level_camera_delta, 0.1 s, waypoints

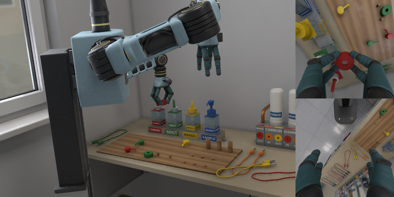R 195 225 1285, 0 100 0, -8 0 100, 112, tips 19 -66 131, 19 66 131, -19 66 131, -19 -66 131. L 38 475 1856, 0 100 -1, -87 0 -49, 22, tips 19 20 130, 19 -19 130, -19 -20 130, -19 20 131. Base. Camera 1482, -2 24 97, 100 8 0

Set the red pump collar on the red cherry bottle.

R500500500 L481476594501457500486t500494498i500511496m500511496r500488496 B500500501
